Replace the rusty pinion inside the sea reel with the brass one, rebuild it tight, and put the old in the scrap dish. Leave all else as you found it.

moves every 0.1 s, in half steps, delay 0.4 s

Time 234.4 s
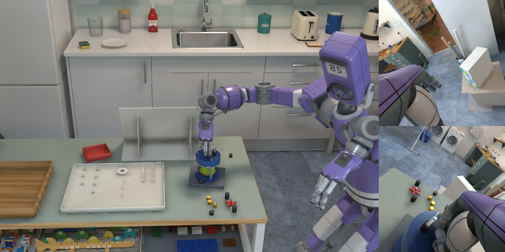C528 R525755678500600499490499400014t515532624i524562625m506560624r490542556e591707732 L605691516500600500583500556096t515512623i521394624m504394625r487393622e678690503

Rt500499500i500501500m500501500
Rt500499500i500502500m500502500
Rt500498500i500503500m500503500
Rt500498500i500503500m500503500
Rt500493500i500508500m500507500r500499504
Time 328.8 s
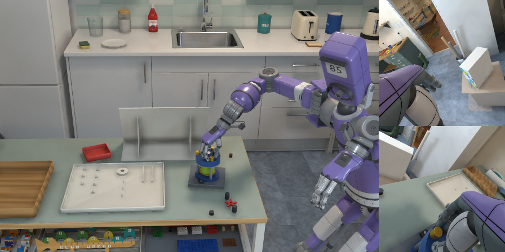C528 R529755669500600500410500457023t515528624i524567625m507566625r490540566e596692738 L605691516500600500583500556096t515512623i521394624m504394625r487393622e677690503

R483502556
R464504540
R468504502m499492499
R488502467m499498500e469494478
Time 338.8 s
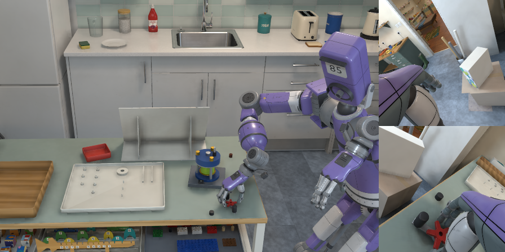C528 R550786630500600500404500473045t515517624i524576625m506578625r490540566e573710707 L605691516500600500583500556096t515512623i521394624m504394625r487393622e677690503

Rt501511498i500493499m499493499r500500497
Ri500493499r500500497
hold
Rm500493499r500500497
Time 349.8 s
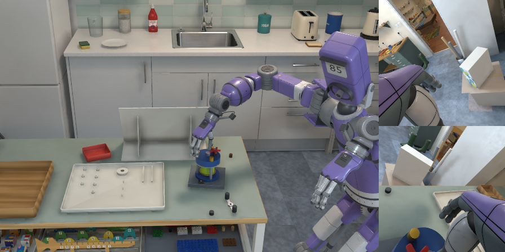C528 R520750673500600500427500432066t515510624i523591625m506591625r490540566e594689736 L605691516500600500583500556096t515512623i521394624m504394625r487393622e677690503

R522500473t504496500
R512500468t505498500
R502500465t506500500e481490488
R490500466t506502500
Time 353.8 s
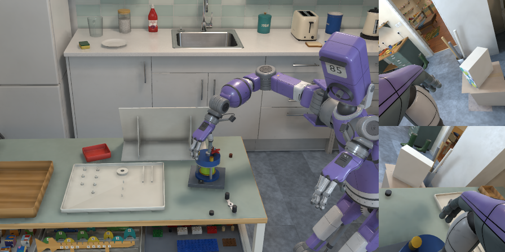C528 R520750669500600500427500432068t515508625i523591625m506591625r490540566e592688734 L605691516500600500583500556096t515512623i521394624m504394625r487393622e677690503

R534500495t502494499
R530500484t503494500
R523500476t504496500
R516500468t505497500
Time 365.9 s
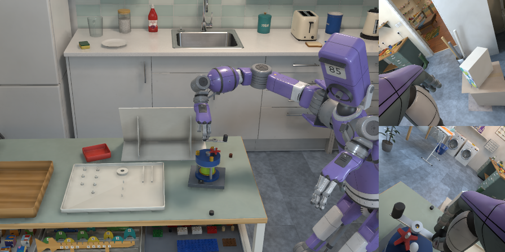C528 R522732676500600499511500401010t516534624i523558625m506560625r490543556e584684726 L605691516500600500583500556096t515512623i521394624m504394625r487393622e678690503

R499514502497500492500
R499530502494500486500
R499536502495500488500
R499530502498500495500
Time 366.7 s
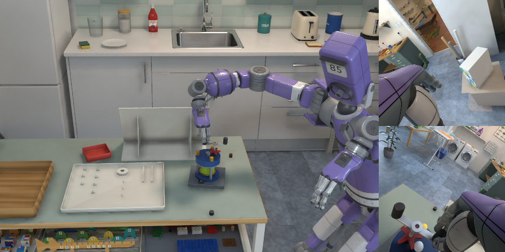C528 R522737676506600497511496401010t516534624i523558625m506560625r490543556e581686724 L605691516500600500583500556096t515512623i521394624m504394625r487393622e677690503

hold
R502502501
R502506501
R502508501
R500506500
R500504500
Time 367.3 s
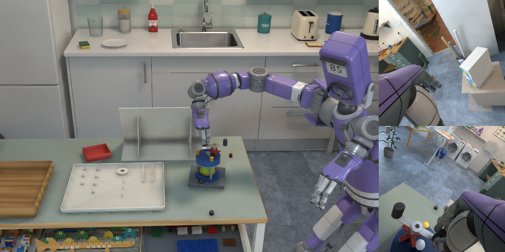C528 R522739676507600497511496401010t516534624i523558625m506560625r490543556e581687724 L605691516500600500583500556096t515512623i521394624m504394625r487393622e677690503

R499504497
R501506498
R500508500
R499508502
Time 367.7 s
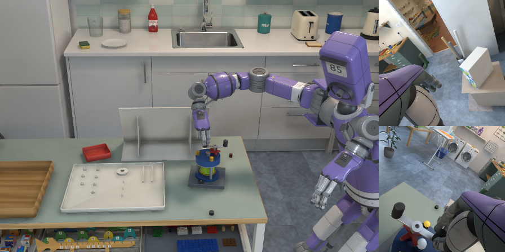C528 R522741676507600497510497401010t516534624i523558625m506560625r490543556e581687724 L605691516500600500583500556096t515512623i521394624m504394625r487393622e677690503

R500510500
R500510500
R500510500
R500508500
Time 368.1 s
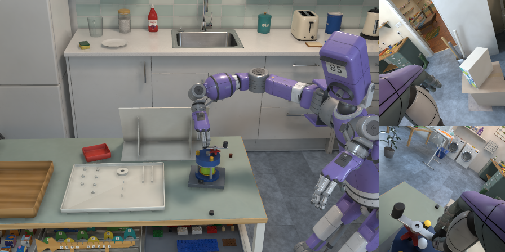C528 R522742676507600497511497401010t516534624i523558625m506560625r490543556e581688724 L605691516500600500583500556096t515512623i521394624m504394625r487393622e677690503

R500508500
hold
R500502500
hold
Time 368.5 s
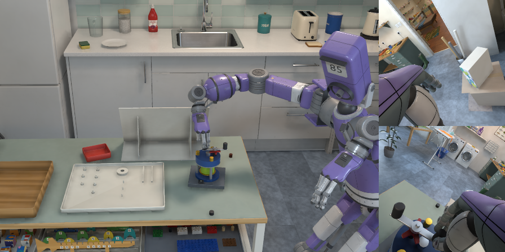C528 R522744676507600497511496401010t516534624i523558625m506560625r490543556e581688724 L605691516500600500583500556096t515512623i521394624m504394625r487393622e677690503

hold
Rt500512496i499494498m500493497
Rt501500500i500500501m500499500
Rt500499500i500501500m500501500
Rt500499500i500502500m500502500
Rt500499499i500502499m500502499
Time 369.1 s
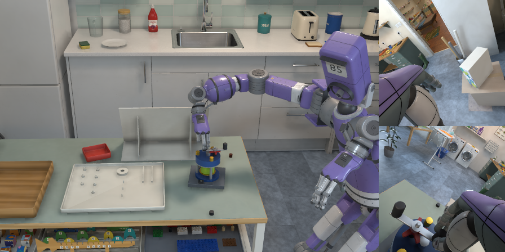C528 R522745676507600497510496401010t516534624i523558625m506560625r490543556e581689724 L605691516500600500583500556096t515512623i521394624m504394625r487393622e677690503

Rt500498500i500503500m500503500
Rt500493500i500508500m500507500r500499504
Rt499494500i500507500m500506500r500498506
Rt499496500m500503500r500498508
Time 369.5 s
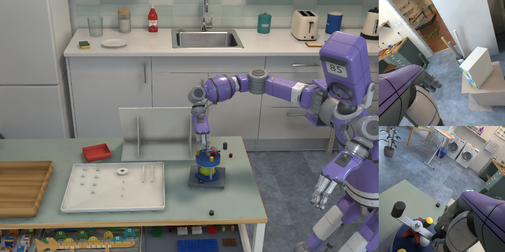C528 R522745676507600497511496401013t516532624i523559626m506561625r490543556e581689724 L605691516500600500583500556096t515512623i521394624m504394625r487393622e677690503

hold
Rr500499504
hold
R500498500r500500502
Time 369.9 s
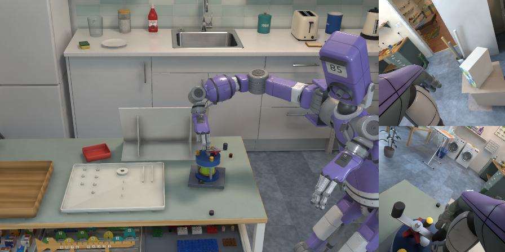C528 R522745676507600497511497401025t515527624i524566625m506568625r490542559e581689724 L605691516500600500583500556096t515512623i521394624m504394625r487393622e677690503

hold
R500498500
R500498500
R501484498502502505500
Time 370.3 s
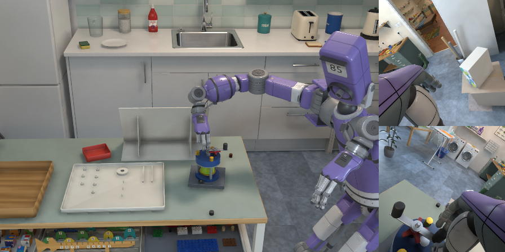C528 R522745676507600497511497401027t515525624i524568625m506568625r490540565e581689724 L605691516500600500583500556096t515512623i521394624m504394625r487393622e677690503

R503462495505504512500
R505454471505518512500
R508464435504542506500e522472522
R510484404501558503500e513472511
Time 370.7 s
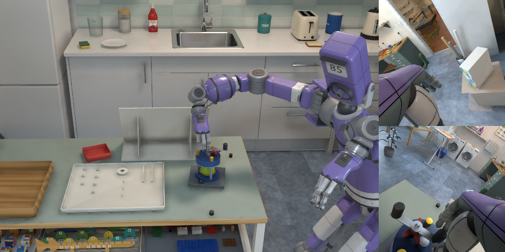C528 R522745676507600497511497401027t515525624i524568625m506568625r490540566e581689724 L605691516500600500583500556096t515512623i521394624m504394625r487393622e677690503

R511500394500562500500
R512506387499558502500
R512514387497556501500
R513516386497554501500e464462446
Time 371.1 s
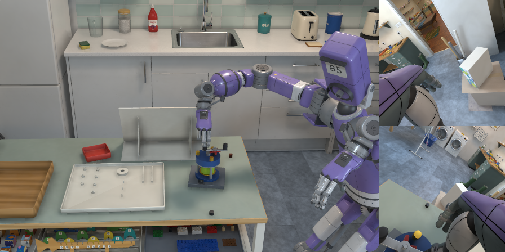C528 R523737667500600501490501400027t515526624i524568625m506568625r490540566e585684728 L605691516500600500583500556096t515512623i521394624m504394625r487393622e677690503

R512520392500552500500e459462435
R512528396500554500500e451496428
R508544403500560500500e449524423 Le499502502
R507562414499566502500
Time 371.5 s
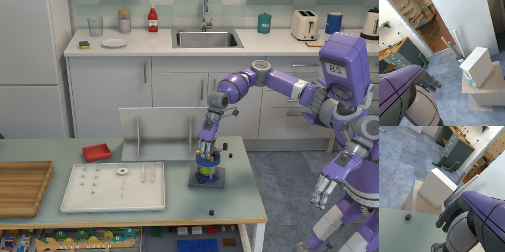C528 R525739645500600500451500413027t515526624i524568625m506568625r490540566e582679724 L605691516500600500583500556096t515512623i521394624m504394625r487393622e678690503

R505576431498566504500
R504592448496564503500
R502606470497556501500e474564427
R500598487500542500500e486558444
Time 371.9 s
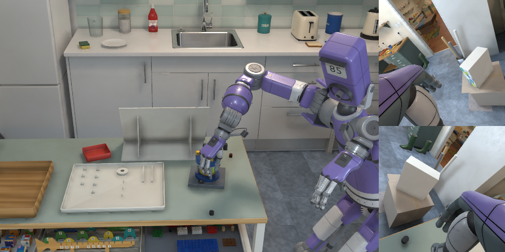C528 R528746624501600501421501439027t515526624i524568625m506568625r490540566e573677709 L605691516500600500583500556096t515512623i521394624m504394625r487393622e677690503

R501580498e493546465
R502554501500508500500
R502526501
hold
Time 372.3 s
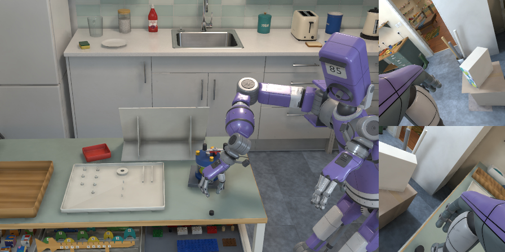C528 R528765615500600500403500476027t515526624i524568625m506568625r490540566e565688692 L605691516500600500583500556096t515512623i521394624m504394625r487393622e677690503

hold
hold
R499516502m500501500
R500532504502500501500
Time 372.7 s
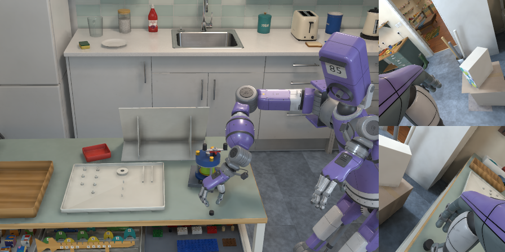C528 R529774614500600500401500483027t515526624i524568625m506568625r490540566e564695687 L605691516500600500583500556096t515512623i521394624m504394625r487393622e677690503

R500546504
R501548503
R499540502
R502528501e501512494
R500514500
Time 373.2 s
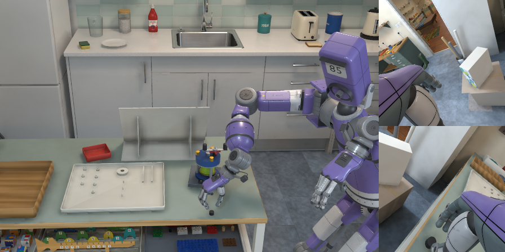C528 R528779615500600500402500483028t515526624i524568625m506569625r490540566e564697687 L605691516500600500583500556096t515512623i521394624m504394625r487393622e677690503

hold
hold
hold
Rt500502500i500497500m500498500
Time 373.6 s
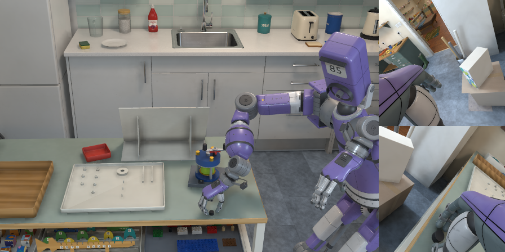C528 R529786615500600501401500483028t515526624i524568625m506569625r490540566e565702685 L605691516500600500583500556096t515512623i521394624m504394625r487393622e677690503

Rt500504500i500495500m500496500
Rt500504500m500496500
Rt500504500i500495500m500496500
Rt500504500i500496500m500496500
Rm500496500
Rt500503500m500496500
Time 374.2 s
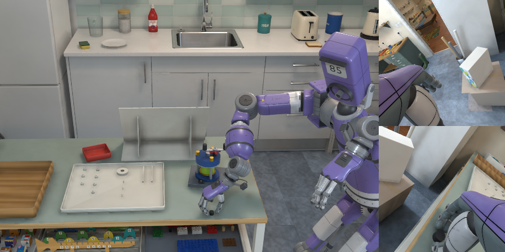C528 R529786615500600501401500483023t515528624i524565625m506566625r490540566e565702685 L605691516500600500583500556096t515512623i521394624m504394625r487393622e677690503

Rt501503499i500498499m500499499
Rt501508498i499495499m500498499r500500497
Rt501512496i499494498m500496498
Rr500500497
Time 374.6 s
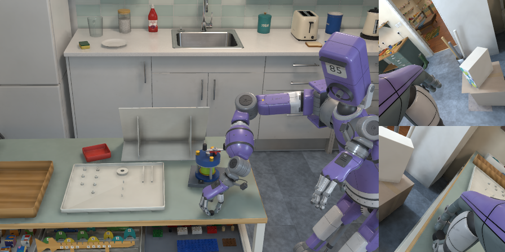C528 R529786615500600501401500483016t515531624i524561626m506562625r490540566e565702685 L605691516500600500583500556096t515512623i521394624m504394625r487393622e677690503

Rt501511497i499492498m500495498r500500497
Rr500500497
hold
Rr500500497
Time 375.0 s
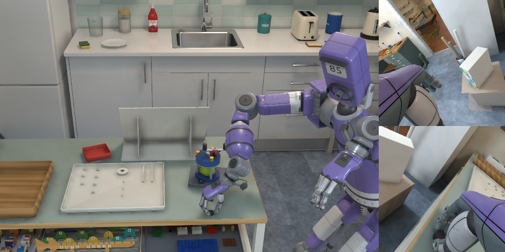C528 R528786615500600501401500483013t515533624i524560626m506561625r490540564e565702685 L605691516500600500583500556096t515512623i521394624m504394625r487393622e677690503

R500496500500498500500
R500478500498486499500
R500452500498474499500t502511497r500501498
R499424502500458500500e504440542
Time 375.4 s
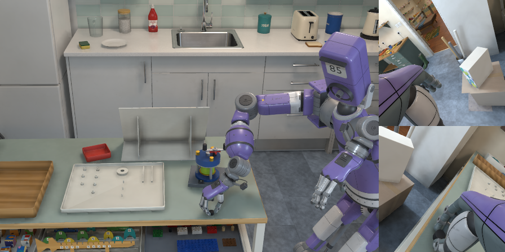C528 R528786615500600501401500483012t515533624i524560626m507560625r490540560e565702685 L605691516500600500583500556096t515512623i521394624m504394625r487393622e677690503

R499404502500446500500e508422547
R501396507500438500500r500501499e513416549
R501396512501434498500e520412548
R502408523501436498500e522420540
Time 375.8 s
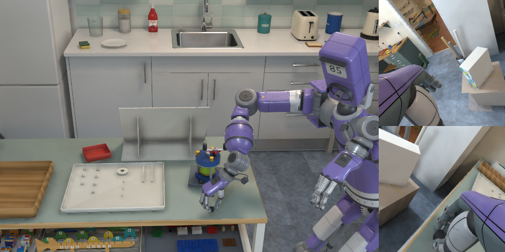C528 R529780615500600500405500470012t515533624i524560626m507560624r490541558e565699688 L605691516500600500583500556096t515512623i521394624m504394625r487393622e677690503

R501418530500442500500i498492497r500501499e525434539
R503434539500444500500e525480553 Le504498500
R501438547498444499500e527526567
R504456563502442496500e523556565
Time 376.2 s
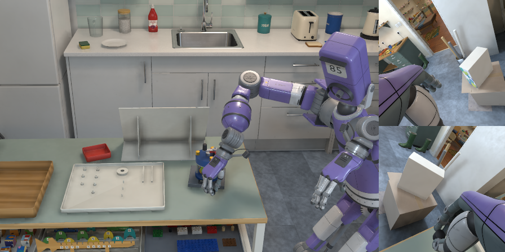C528 R529762616500600501423500436012t515533624i524560626m507560624r490542557e567682698 L605691516500600500583500556096t515512623i521394624m504394625r487393622e677690503

R502456577501438498500e525548557
R506472590501436498500e524534546
R508476605500434500500
R509482607500436500500
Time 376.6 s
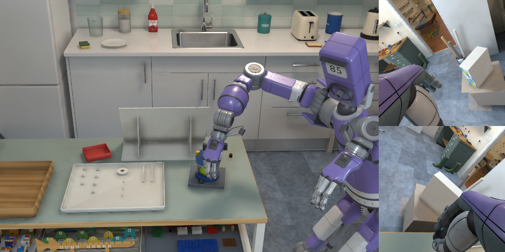C528 R529745625500600500459500409012t515533624i524560626m507560624r490543556e573677709 L605691516500600500583500556096t515512623i521394624m504394625r487393622e677690503

R509488612501434498500
R508490609502434496500
R508494605504430497500e497502496
R507498598503424499500m499497499e488496485
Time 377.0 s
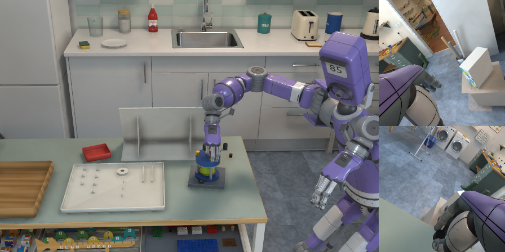C528 R530738644499600499503500400012t515533624i524560626m507560624r490543556e578684719 L605691516500600500583500556096t515512623i521394624m504394625r487393622e677690503

R506502581503428499500e482494478
R504504558504442497500e485496477
R503506535504460497500e488498480
Re491498487
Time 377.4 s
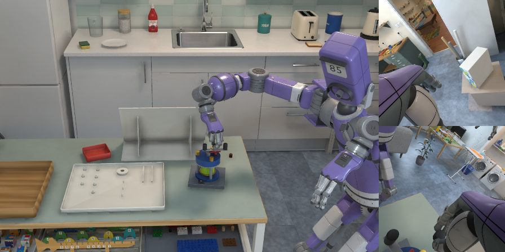C528 R532736666499600499550499413012t515533624i524560626m507560624r490543556e580687722 L605691516500600500583500556096t515512623i521394624m504394625r487393622e677690503

R500504504
hold
hold
R500500500502500501500
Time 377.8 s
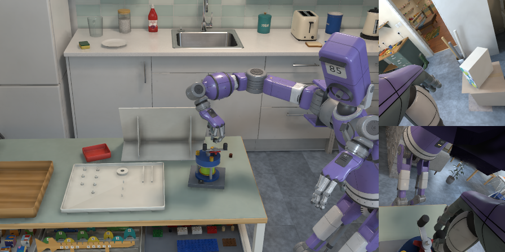C528 R533737677500600499577499437012t515533624i524560626m506560624r490543556e577686719 L605691516500600500583500556096t515512623i521394624m504394625r487393622e678690503

R500502500
R500512500
R502522501
R502526501
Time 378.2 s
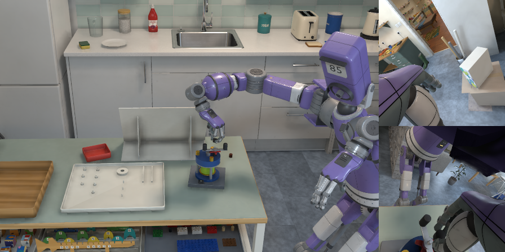C528 R533737677500600500578499437012t515533624i524560626m506560624r490543556e577686718 L605691516500600500583500556096t515512623i521394624m504394625r487393622e677690503

R501524503
R500514500
R500506500
hold
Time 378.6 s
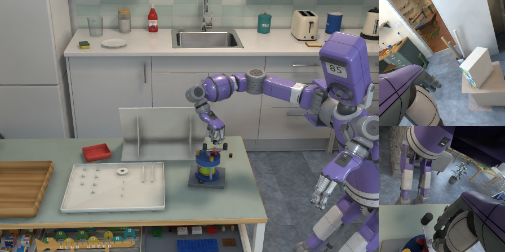C528 R533740677500600500578500437012t515533624i524560626m506560624r490543556e577687718 L605691516500600500583500556096t515512623i521394624m504394625r487393622e677690503

hold
hold
R500502500t501512496
R500504500m501498500
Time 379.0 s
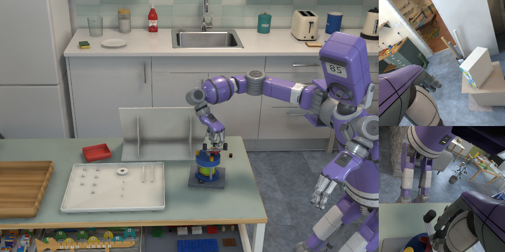C528 R533743677500600500578500437012t515533624i524560626m506560624r490543556e577688718 L605691516500600500583500556096t515512623i521394624m504394625r487393622e677690503

R500506500
R500506500
R501506498
hold
R501504498t501511497m500496498
R500506500
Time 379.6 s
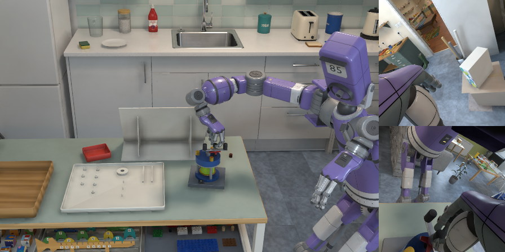C528 R533743677500600500578500437012t515533624i524560626m506561625r490543556e577689718 L605691516500600500583500556096t515512623i521394624m504394625r487393622e677690503

hold
hold
hold
R500502500500522500500
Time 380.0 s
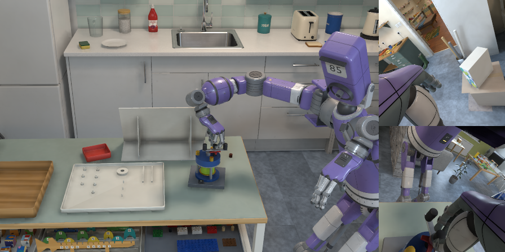C528 R533744677500600500578500437012t515533624i524559625m507561625r490543556e577689718 L605691516500600500583500556096t515512623i521394624m504394625r487393622e677690503

R501504498500548500500
R500504500500568500500e541500552
R500504500500580500500
R500502500500586500500t503512496i499494498
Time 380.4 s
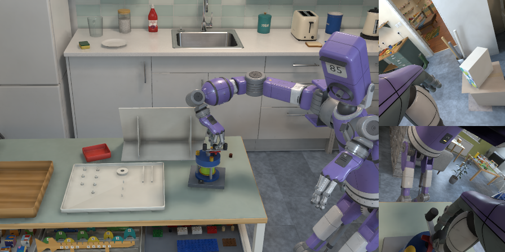C528 R533745677500600500577500436012t514532624i524558625m507560625r490543556e577689718 L605691516500600500583500556096t515512623i521394624m504394625r487393622e677690503

R498502499499582502500e556494553
R498502499497554501500
hold
Rt502510497i499495498m499498499
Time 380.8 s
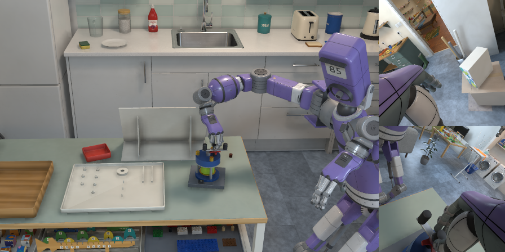C528 R533745677500600501538501407012t514532624i524558625m507560625r490543556e584689727 L605691516500600500583500556096t515512623i521394624m504394625r487393622e678690503

Rt502511497
Rt501509498i499496499
R499504497t500503499i499499500m501499500
Rt500499500i500501500m501500500
